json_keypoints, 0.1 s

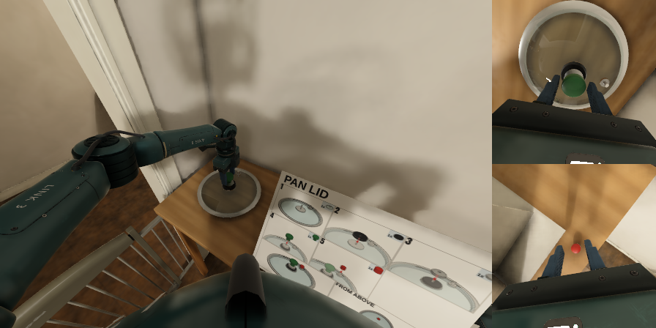R 202 -498 898, 44 13 -89, 28 -96 0, 40. L 578 69 945, 1 1 -100, 91 -42 0, 53. Base. Head 0 42. Camera 113 0 1432, 74 0 -67, 0 -100 0
{"right": {"points": [148.8, -513.3, 1004.9, 193.6, -469.2, 898.4, 210.5, -526.7, 898.5]}, "left": {"points": [577.3, 67.5, 1065.0, 611.2, 53.5, 945.1, 545.2, 84.4, 944.9]}, "base": [0.0, 0.0, 0.000], "head": [-0.001, 0.734]}

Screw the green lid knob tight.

{"right": {"points": [148.8, -513.4, 1004.8, 193.6, -469.3, 898.3, 210.5, -526.8, 898.4]}, "left": {"points": [576.8, 67.7, 1065.0, 614.3, 72.1, 945.4, 541.7, 66.0, 944.6]}, "base": [-0.1, 0.1, 0.000]}
